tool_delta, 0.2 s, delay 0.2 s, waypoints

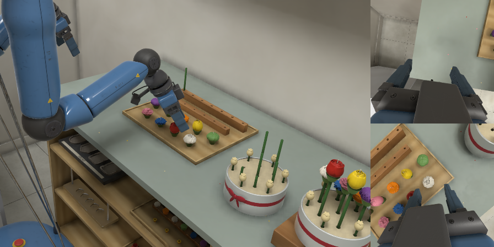R 42 630 1054, 49 86 9, 19 -1 -98, 57. L -377 545 1374, 27 91 31, 69 4 -72, 94. Base. Camera 739, 4 52 86, 100 -8 0

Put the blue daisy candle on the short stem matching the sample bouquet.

R431378492499500503500 L500500500500499499500 B500500500
